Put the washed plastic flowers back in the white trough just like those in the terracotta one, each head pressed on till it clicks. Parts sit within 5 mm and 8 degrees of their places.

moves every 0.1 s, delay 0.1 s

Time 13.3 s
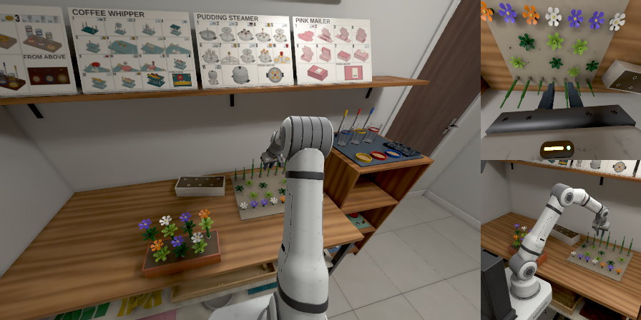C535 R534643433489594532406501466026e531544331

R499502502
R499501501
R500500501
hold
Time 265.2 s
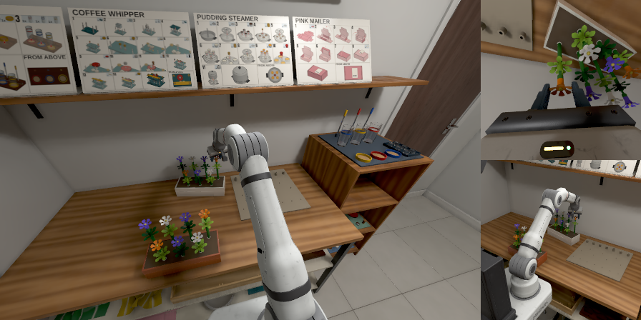C535 R458641452476587542414501449047e500560343

R500499500
R500494499
R501487499
R502475497
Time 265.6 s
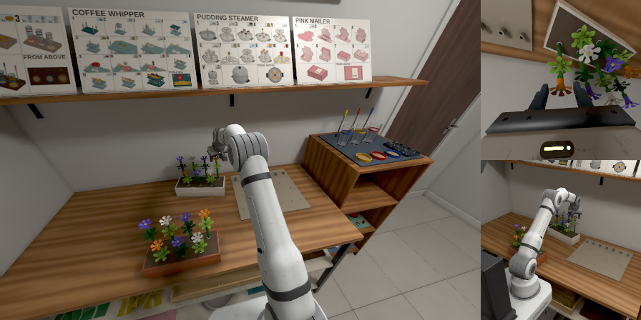C535 R458640452476587542414501449049e500560343

R503465494500500500540
R505464485500500500540
R508470476500500500540
R512482466500500500540
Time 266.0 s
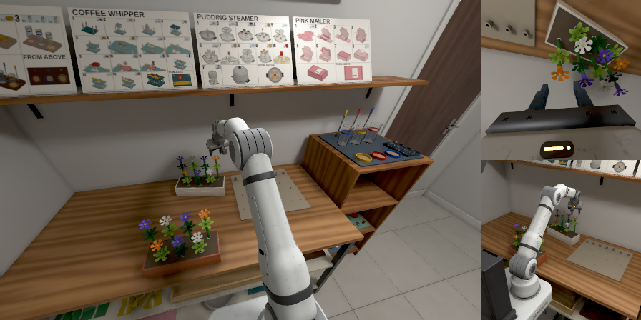C535 R459628449476587542414501449054e501554338

R515493459500500500540
R516500454500500500539
R516501453
R514498458
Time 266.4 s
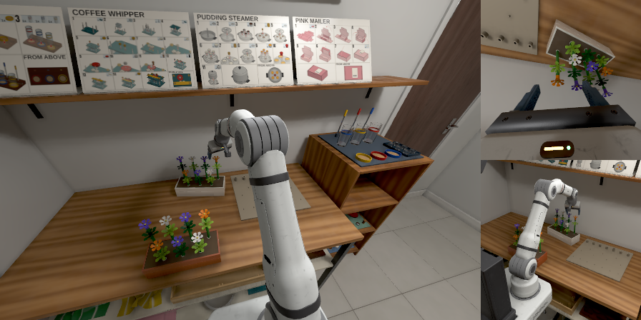C535 R465623433476587543414501449090e506541324

R512496466
R508496477
R505497485
R502498493
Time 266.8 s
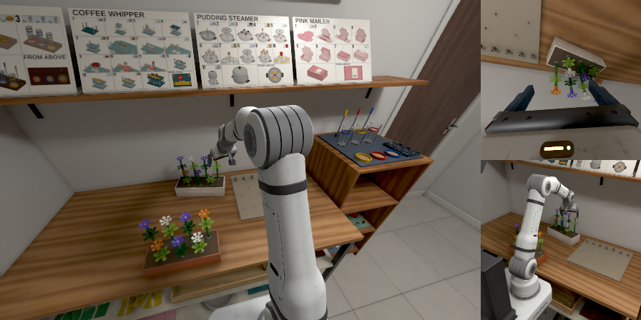C535 R470622419476587543414501449110e510534312

hold
hold
hold
hold
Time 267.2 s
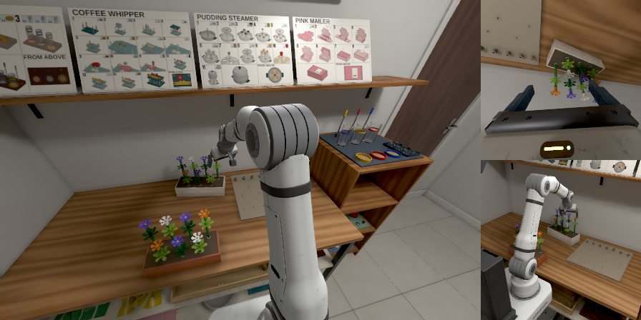C535 R470622417476587543414501449110e511533310

hold
hold
hold
hold
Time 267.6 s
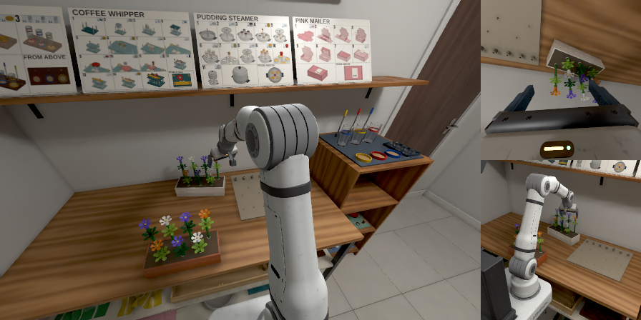C535 R470622417476587543414501449110e511533311

hold
hold
hold
hold
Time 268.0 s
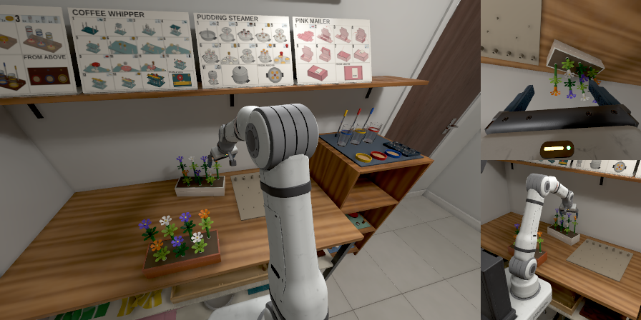C535 R470622417476587543414501449110e511533311

done
